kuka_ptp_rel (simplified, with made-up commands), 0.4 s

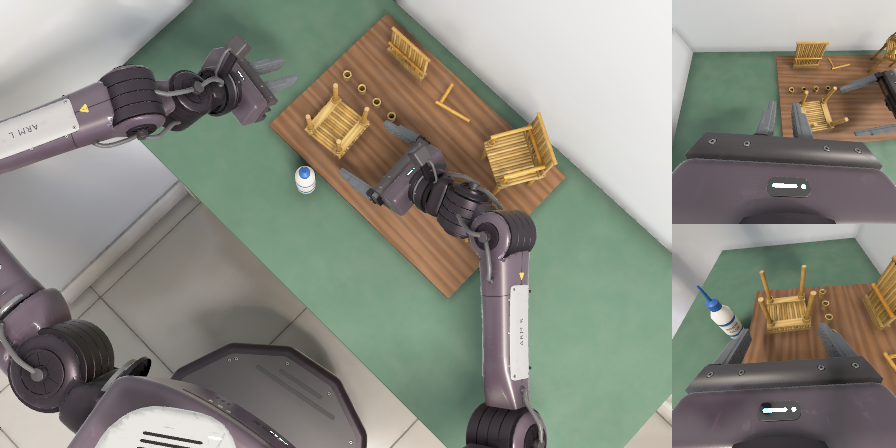R joints 51 19 -47 75 -60 1 -142, 579 94 59, 13 86 -50, 99 -15 -1, 98. L joints 105 77 -105 117 -40 -13 -75, 587 264 147, 72 -26 -65, -34 -94 0, 22. Torso joints 626. Base. Camera 234 -62 1330, 17 10 -98, 55 -84 0

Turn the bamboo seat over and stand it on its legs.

R: PTP_REL {A1 3.97, A2 -4.90, A3 -3.18, A4 -8.98, A5 -0.11, A6 1.63, A7 -3.10}
L: PTP_REL {A1 0.00, A2 -0.03, A3 0.00, A4 0.04, A5 -0.01, A6 -0.05, A7 0.03}
